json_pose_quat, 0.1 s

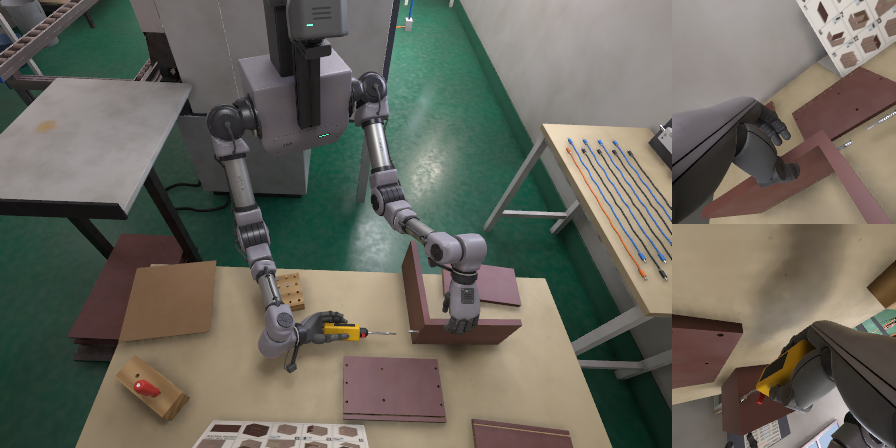R 583 -79 846, 41 91 1, -58 27 -77, 35, tips 15 22 124, 23 72 126, 5 73 125, -13 68 122, -32 66 109. L 689 185 954, 0 0 -100, -92 39 0, 36, tips 15 -21 125, 23 -72 125, 5 -73 125, -13 -73 121, -34 -73 109. Base. Camera 891 -276 1855, -55 27 -79, 40 92 3
{"right": {"position": [0.583, -0.079, 0.846], "rotation": [0.705, -0.597, 0.371, 0.097], "gripper": 0.035, "thumb": [0.015, 0.022, 0.124], "index": [0.023, 0.072, 0.126], "middle": [0.005, 0.073, 0.125], "ring": [-0.013, 0.068, 0.122], "little": [-0.032, 0.066, 0.109]}, "left": {"position": [0.689, 0.185, 0.954], "rotation": [0.001, -0.551, 0.834, 0.001], "gripper": 0.036, "thumb": [0.015, -0.021, 0.125], "index": [0.023, -0.072, 0.125], "middle": [0.005, -0.073, 0.125], "ring": [-0.013, -0.073, 0.121], "little": [-0.034, -0.073, 0.109]}, "base": [0.000, 0.000, 0.000]}

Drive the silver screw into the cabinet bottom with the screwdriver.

{"right": {"position": [0.585, -0.077, 0.847], "rotation": [0.705, -0.597, 0.371, 0.098], "gripper": 0.020, "thumb": [0.022, 0.078, 0.092], "index": [0.020, 0.036, 0.111], "middle": [0.005, 0.053, 0.118], "ring": [-0.013, 0.059, 0.119]}, "left": {"position": [0.690, 0.184, 0.954], "middle": [0.005, -0.072, 0.125], "little": [-0.034, -0.073, 0.110]}}
